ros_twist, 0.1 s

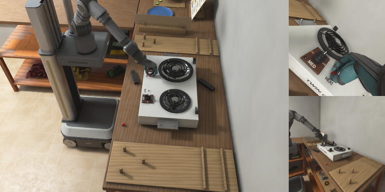R 493 -228 92, 0 0 -100, 100 0 0, 8, tips 12 26 104, 18 45 105, 3 48 105. Base. Camera 562 -1340 1140, -6 67 -74, 100 9 0

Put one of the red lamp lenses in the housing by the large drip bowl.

twist: {linear: {x: 0.000, y: 0.000, z: 0.000}, angular: {x: 0.00, y: 0.00, z: 0.00}}
gripper: {position: 0.010}
thumb: {thumb_x: 0.000, thumb_y: -0.033, thumb_z: 0.001}
index: {index_x: 0.000, index_y: 0.031, index_z: 0.001}
middle: {middle_x: 0.001, middle_y: 0.021, middle_z: 0.001}
cmd_vel: {linear: {x: 0.000, y: 0.000}, angular: {z: 0.00}}
